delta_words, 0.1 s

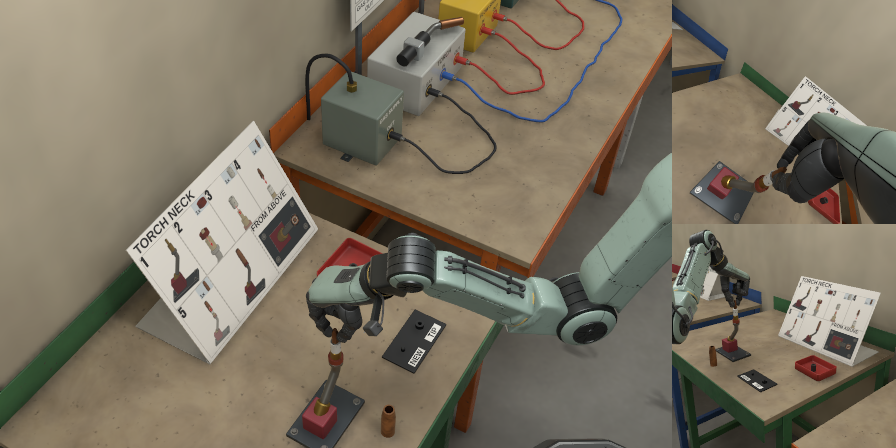R -23 1201 872, -1 100 -1, -86 0 50, 0, tips 19 43 148, 22 68 150, 8 54 76, -14 52 67. Camera 1434, -1 73 68, 100 2 0

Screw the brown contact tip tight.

R right 0 tipaway 1 cw 20t502514496i502487495m500500500r500499501
